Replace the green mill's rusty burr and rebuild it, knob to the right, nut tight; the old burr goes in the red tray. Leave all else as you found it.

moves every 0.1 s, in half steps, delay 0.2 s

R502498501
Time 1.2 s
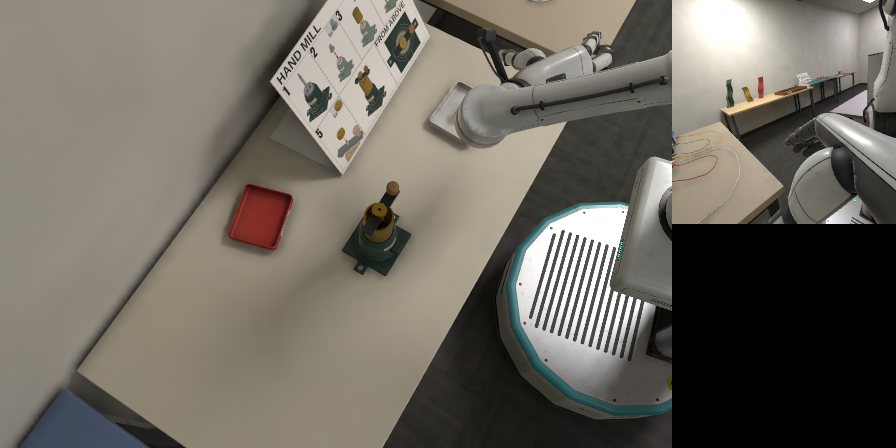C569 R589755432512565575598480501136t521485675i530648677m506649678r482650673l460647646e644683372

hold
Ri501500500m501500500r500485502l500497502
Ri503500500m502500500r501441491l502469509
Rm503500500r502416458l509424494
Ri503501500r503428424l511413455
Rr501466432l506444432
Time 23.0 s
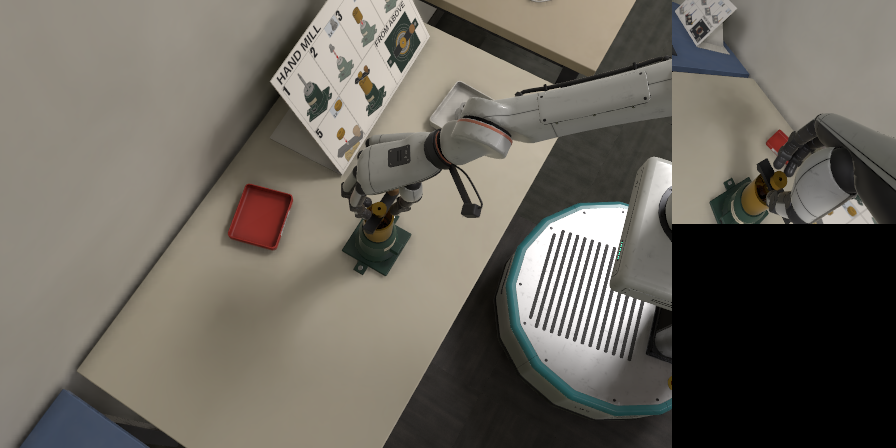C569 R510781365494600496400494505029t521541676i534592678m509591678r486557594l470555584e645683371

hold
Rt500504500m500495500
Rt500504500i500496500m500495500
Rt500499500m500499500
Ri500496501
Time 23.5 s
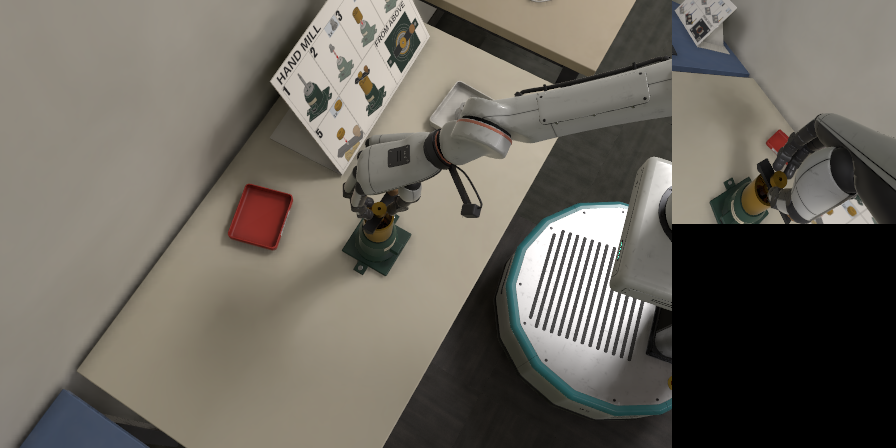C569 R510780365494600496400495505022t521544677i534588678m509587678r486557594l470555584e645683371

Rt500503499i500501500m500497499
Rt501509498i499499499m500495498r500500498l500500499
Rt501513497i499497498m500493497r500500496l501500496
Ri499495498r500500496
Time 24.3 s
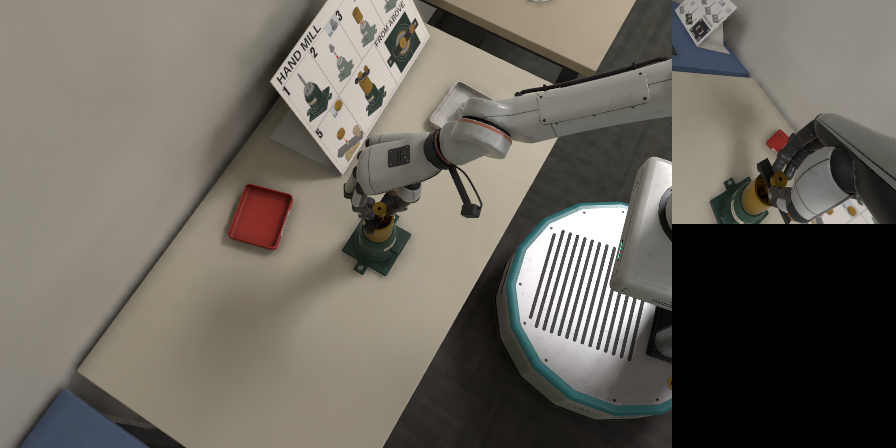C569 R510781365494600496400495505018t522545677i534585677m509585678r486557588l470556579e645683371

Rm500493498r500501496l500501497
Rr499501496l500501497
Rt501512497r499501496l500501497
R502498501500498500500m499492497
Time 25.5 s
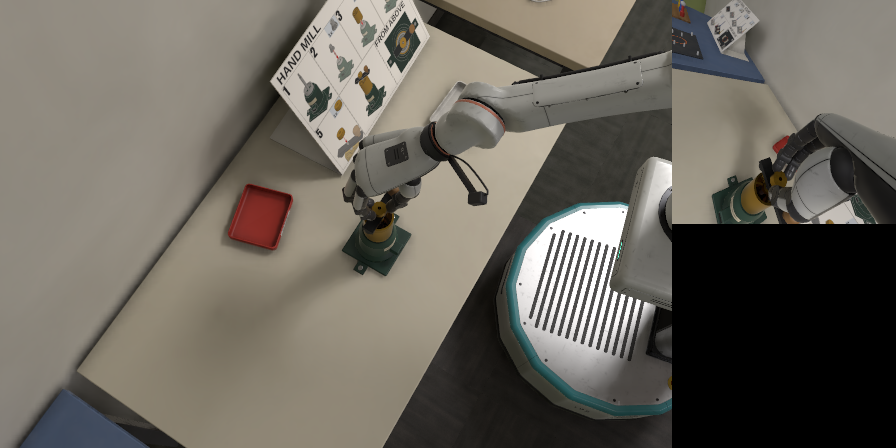C569 R510780365495600496401495485018t522546677i533586678m509585678r485561580l469560572e643683372

R503480502
R507466505498504499500
R516462519500516500500
R524472531500528500500
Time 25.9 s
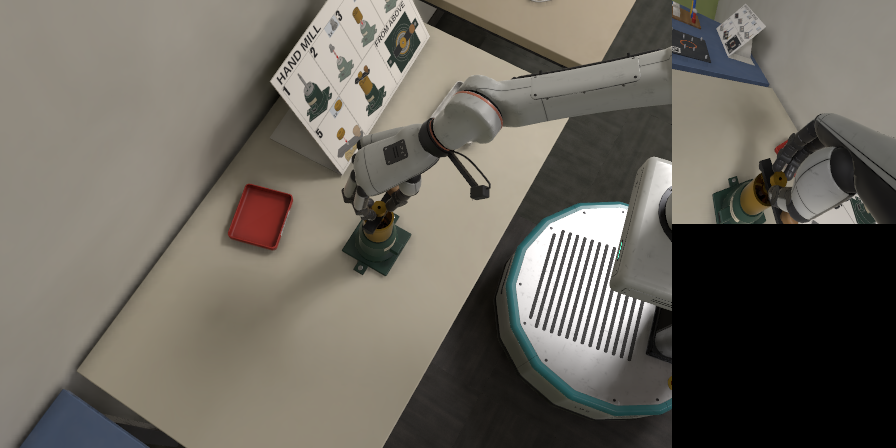C569 R511776366495600495401494485018t521546677i533586678m509585678r485561580l469560572e645683372

R530484538500534500500
R530494538500536500500
R530498538500536500500
R528498537503536499500
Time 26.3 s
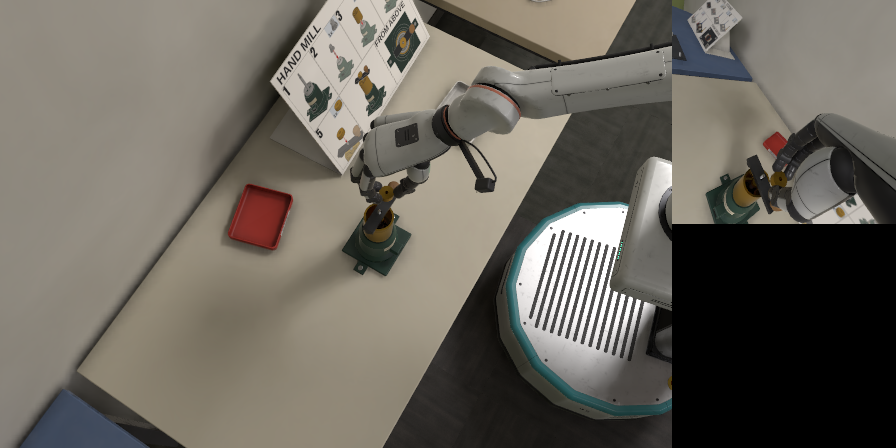C569 R516773373494600495401494509018t521546677i533586678m509585678r485561580l469560572e653681372

R528498537503536499500
R530500538501538498500
R530506538501536498500t500512497
R529512539503536499500
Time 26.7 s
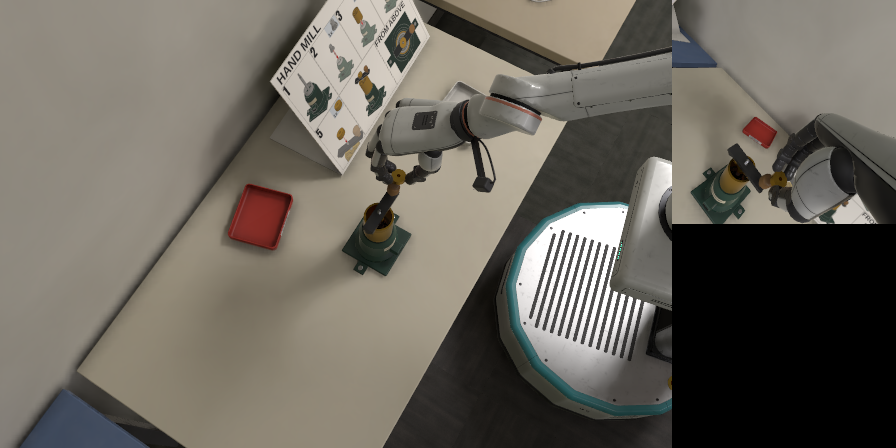C569 R522773381493600496407495536018t522546677i533586678m509585678r485561580l469560572e658680371

R529522539503536499500
R525536537503536499500
R523564530501530498500
R519590522501522498500
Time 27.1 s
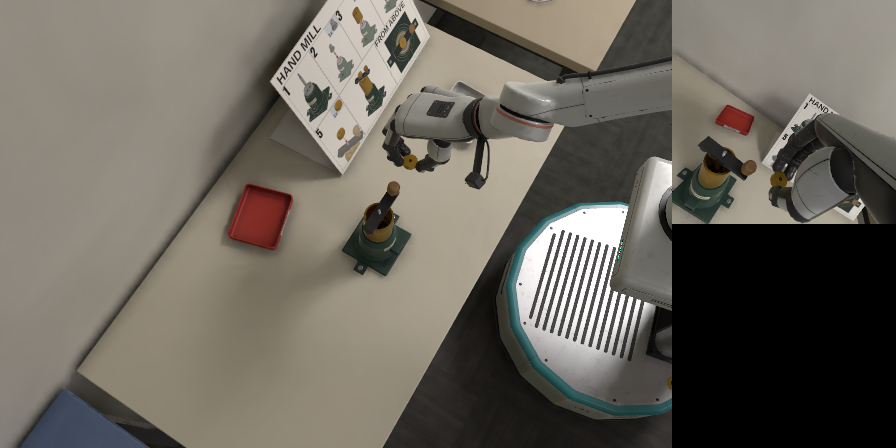C569 R527778390492600499420494560018t521546677i533586678m509585678r485561580l469560572e659679371

R511606512501512498500
R505614503
R502612501
R503612499
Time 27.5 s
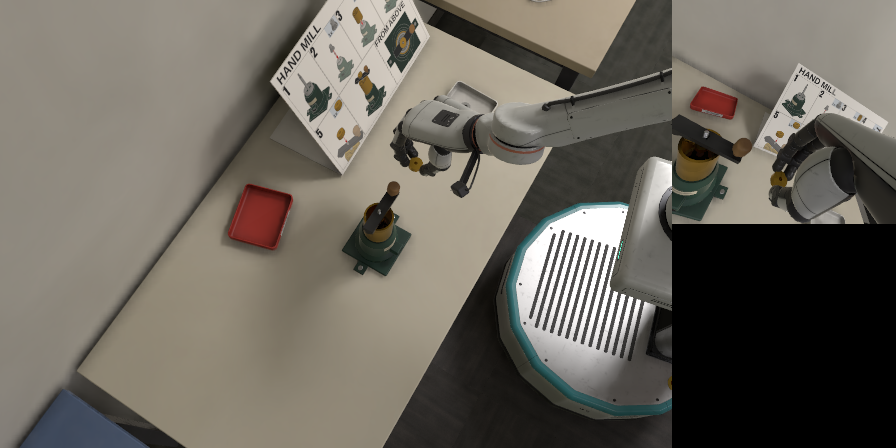C569 R530796393493600499427495568018t521546677i533586678m509585678r485561580l469560572e650681371

R503594499
R502572497
R504550498
R503530499
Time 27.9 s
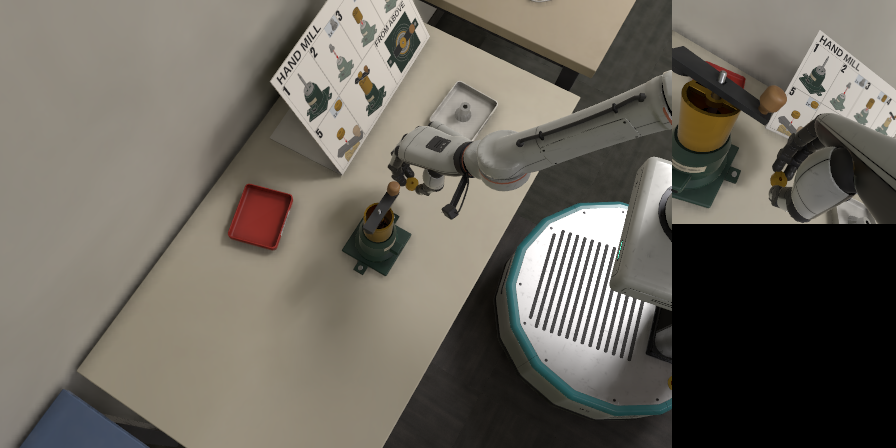C569 R530818393493600500427495568018t521546677i533586678m509585678r485561580l469560572e637686372

R502518501
R502514501
R502506501
Ri500497499m500492496
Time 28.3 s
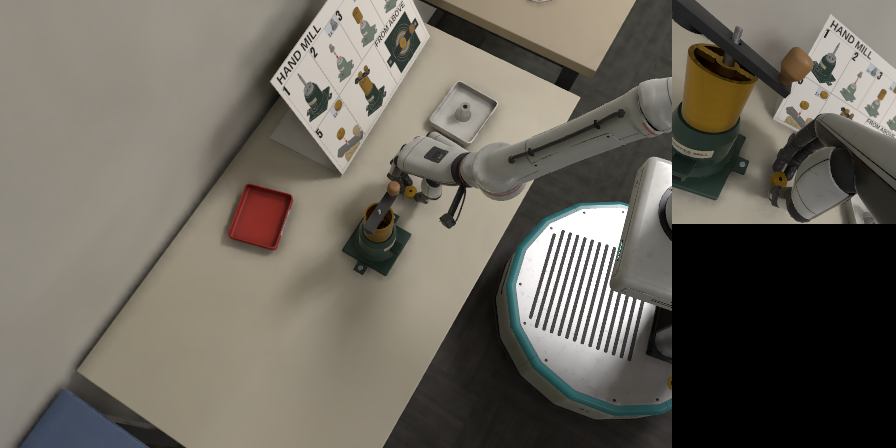C569 R530825393493600500427495568018t521546677i533586678m509585678r485561580l469560572e633688372

hold
hold
Rt500506499i499498500m500496499
Rt500499500i499500500m500500501
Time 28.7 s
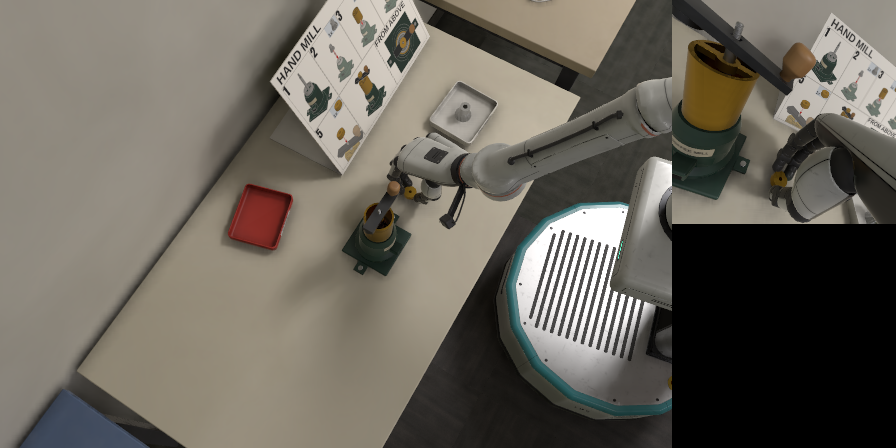C569 R530825393493600500427495568018t521546677i534586677m509585678r485561580l469560572e633688372

R503502499i500501500m500501500
Rt500498500i500502500m500501500
Rt500497500i500502500m500502499
R503498499t500496500i500502499m500502499
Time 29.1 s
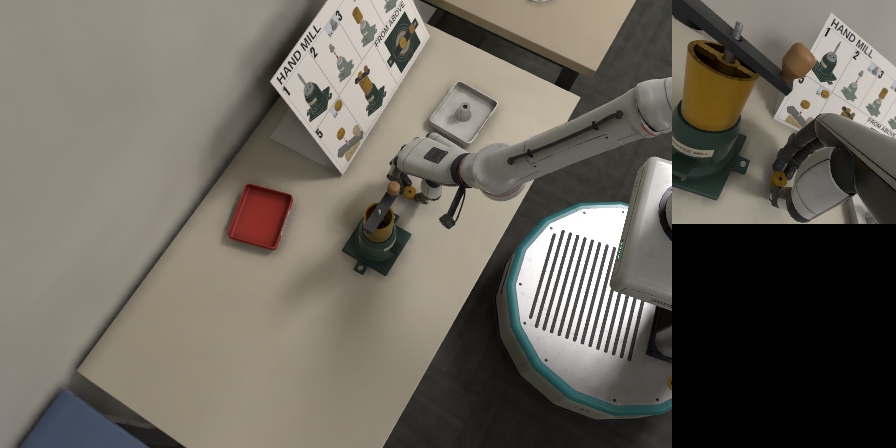C569 R530825393493600500427495568020t521546676i534588678m509587679r485561580l469560572e633688372

R503488499t500489500i500509500m500510499r500499502l501497503
R502476501t501486500i500511500m500512499r500497509l500498504
R502460501t501492500i500509501m500509500r500499507l501497508
R502452501t501498500i500502500m500503500r500499504l501499504
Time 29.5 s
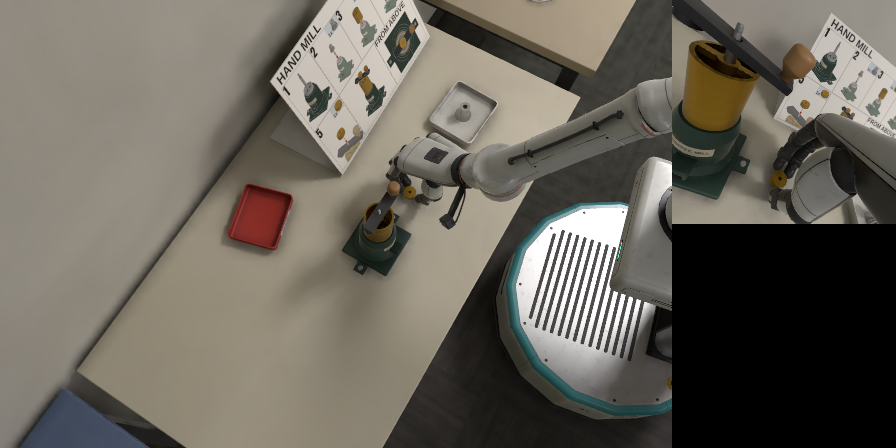C569 R530824393493600500427495568033t521539676i534593678m509593678r485560581l469558574e635687372

R502458501t500502500r500500503l501500502
R504472501r500500503l501500502
R503484502r500500503l500500504
Rr500500503l500500502
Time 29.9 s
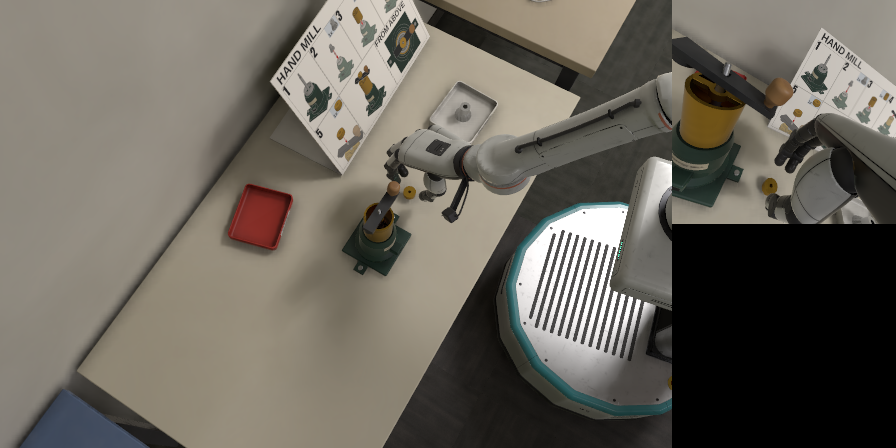C569 R530815393493600500427494568043t521534676i534598678m509599678r486558588l469557579e641684371

Rr500500503l500500502
Rl501500502
Rr500499502
Rt500495501i499507502m500494497
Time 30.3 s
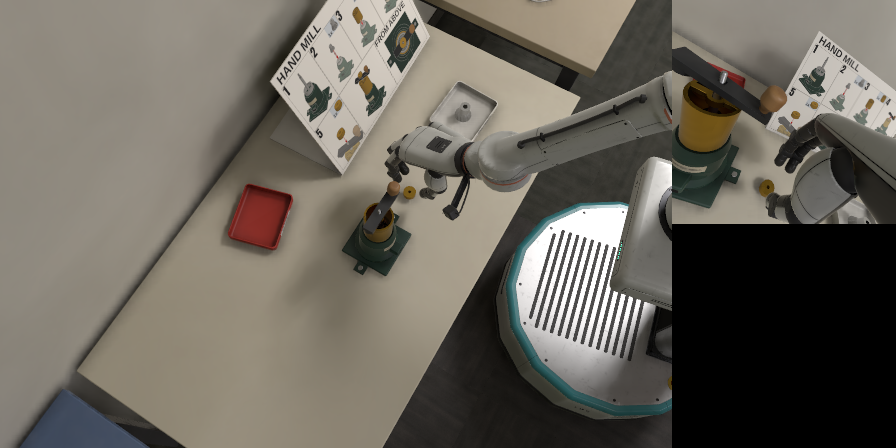C569 R530814393493600500427495568042t521535676i534598678m509599678r486558592l469556582e641684371

Rt499480503i496524504m498477481
Rt500464502i495538502m499463453
Rt501462499i491539497m500473445l500499501
Rt501468496i492527494m502488456
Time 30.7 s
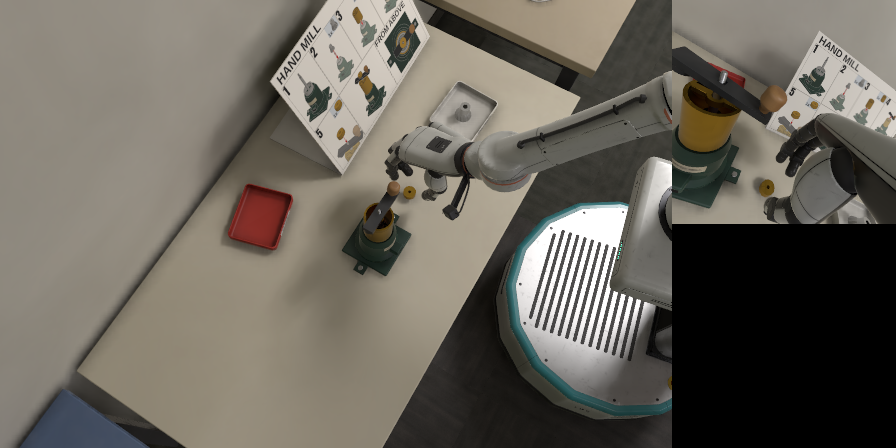C569 R530814393493600500427495568061t521516679i531622682m507574656r486557594l470556584e641684371

Ri493513495m501499473
Ri497505498m501499487l501500500
Rm500499493
R503496499t500502501i500498501
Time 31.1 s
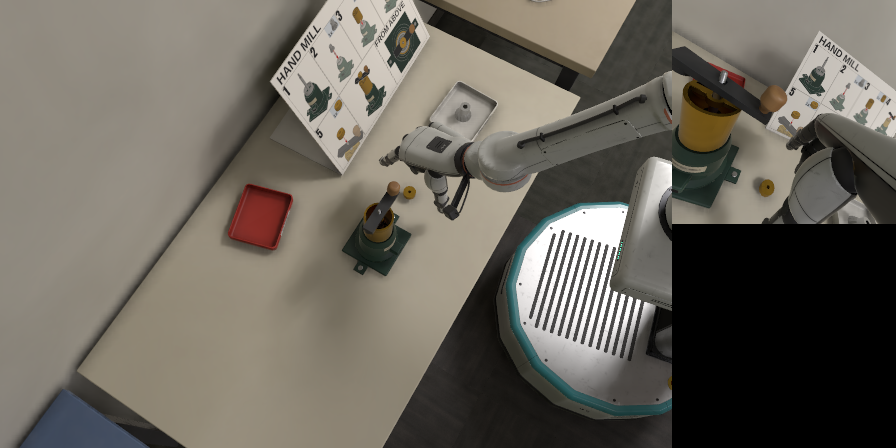C569 R530814393493600500427495568098t522485675i522645677m509562607r486557594l470555585e641684371

R503482499t500508501i500490501m500500499
R502464501t500511501i500488501
R502442501t500513501i500490500
R502430501499502502500i500489500
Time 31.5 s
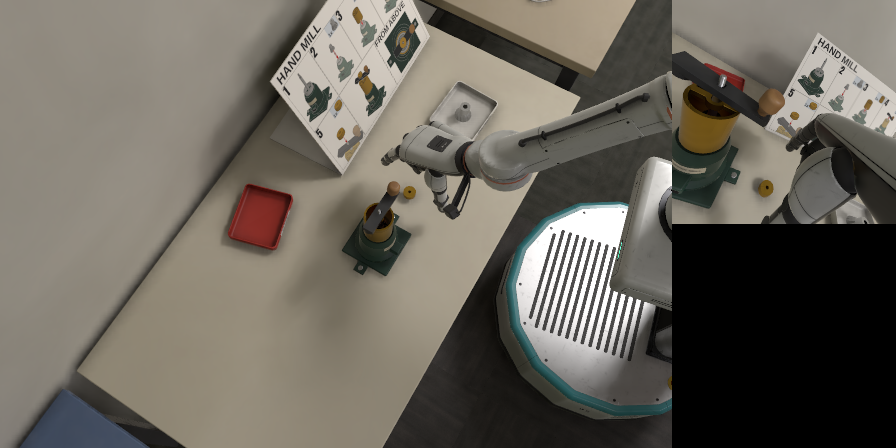C569 R530809393493600500427495568085t522492676i522635678m509562606r486557594l470556585e643683371

R501422498498504503500i499488500
R502426497495506504500i499489500
R502430494493508507500t499501498i499489500
R502438494492510509500t499508499i500489500
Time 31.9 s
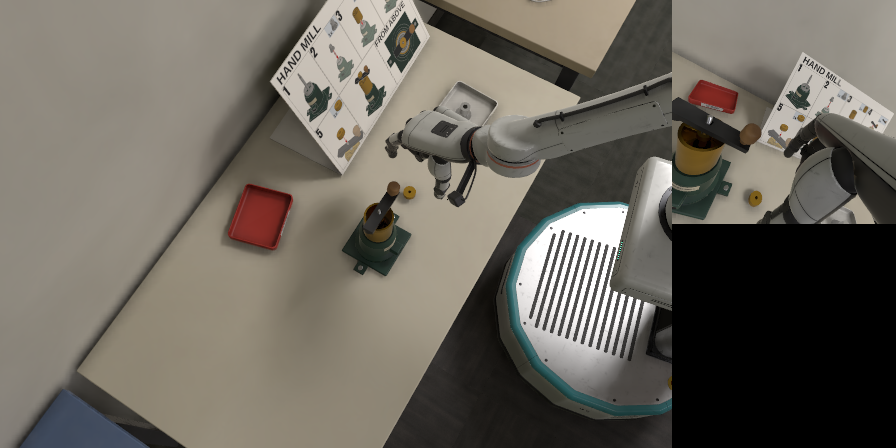C569 R530793392490599498430494571070t522500677i521621678m509562606r486557594l470556585e653681371

R500446493488514511500t500510500i501489500
R500456490486514513500t500511500i500488500
R500464490486516513500t500511500i500488500
R501472491486516513500t500511500i500487500
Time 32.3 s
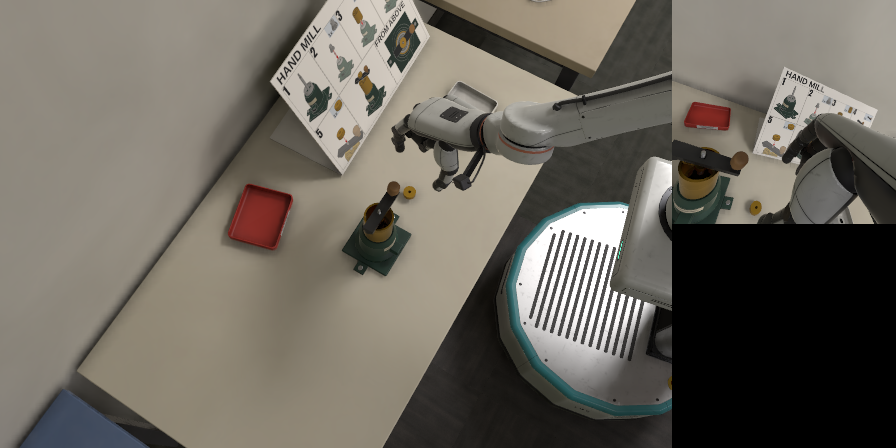C569 R529783390481598492437494577054t521510677i522609678m509562606r486557594l470556585e660679371

R500478490488514514500t500510500i500494500
R500482490488514514500t500511500i500495500
R502484489486516513500t500511500
R502486489486516513500t500512500
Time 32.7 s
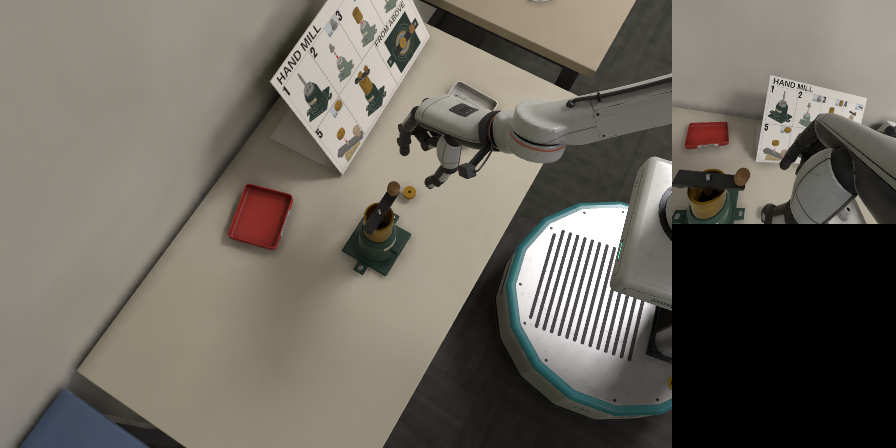C569 R528778387470594486447496584036t521523677i522599678m509562605r486557594l470556585e664679370

R501490488488514511500t500501499i500497499
R500492490489514512500t500503499i500494499m500500498r500500499l500500499
R500494490488514514500t500502500i500499500m500501500r500500501l501500500
R501494488486514513500m500500501r500500501l501500500
